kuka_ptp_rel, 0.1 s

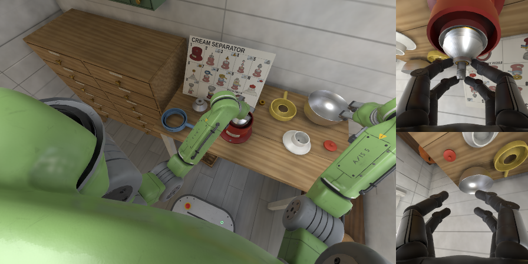R joints 15 -16 78 74 135 118 56, 576 -355 280, 59 -25 -76, 39 92 0, 47, tips 18 -31 146, 18 31 146, -18 31 147, -18 -31 147. L joints -22 -13 41 98 29 -99 -55, 564 14 162, 66 -23 -72, 30 95 -3, 28, tips 18 22 147, 18 -22 147, -18 -12 144, -18 12 144. Torso joints 662. Base. Camera 93 25 730, 44 19 -88, 40 -92 0

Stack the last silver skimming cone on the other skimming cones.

R: GRIP(46.8)
L: GRIP(13.2)
L: SET_thumb({thumb_x 0.4, thumb_y 3.1, thumb_z 0.8})
L: SET_index({index_x 0.0, index_y -4.5, index_z 1.5})
